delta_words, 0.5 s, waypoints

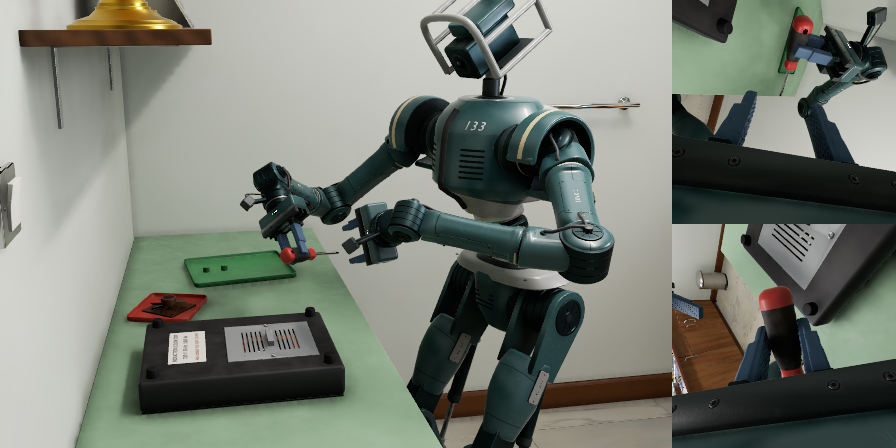R -88 474 1588, 32 68 -66, -70 64 32, 29. L 31 417 1471, -45 42 79, -20 -91 37, 56. Base. Camera 659, 0 25 97, 100 1 0

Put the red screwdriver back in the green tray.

R left 57 down 13 away 46 tipaway 8 cw 27 tipright 20 close 29 L right 0 tipaway 0 B500500500
